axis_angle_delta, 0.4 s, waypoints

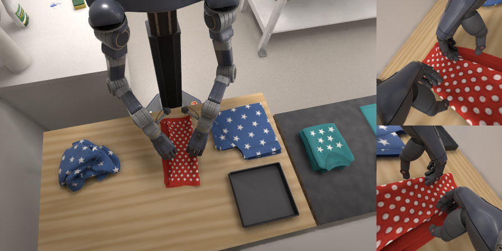R 449 -91 843, -7 6 -100, 88 47 -3, 40, tips 15 20 124, 21 74 125, 4 74 125, -12 74 122, -27 76 109. L 463 19 843, -7 -5 -100, -82 57 3, 40, tips 15 -19 124, 21 -74 126, 4 -74 125, -12 -74 122, -28 -77 110. Base. Camera 781 -87 1852, -39 10 -92, 22 97 1

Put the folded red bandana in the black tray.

right position: 0.0 -0.1 -2.9; rotation: 0.25 -0.96 -0.10 4.0; gripper: 3.9; thumb: 0.0 0.0 0.0; index: 0.0 0.0 0.0; middle: 0.1 0.0 0.0; ring: -0.1 0.0 0.0; little: 0.0 0.0 0.0
left position: 0.0 -0.5 -2.7; rotation: -0.43 -0.90 0.00 3.6; gripper: 4.0; thumb: 0.0 0.0 0.0; index: 0.0 0.0 0.0; middle: 0.0 0.1 0.0; ring: 0.0 0.1 0.0; little: 0.0 0.0 0.0
base: 0.0 0.0 0.0
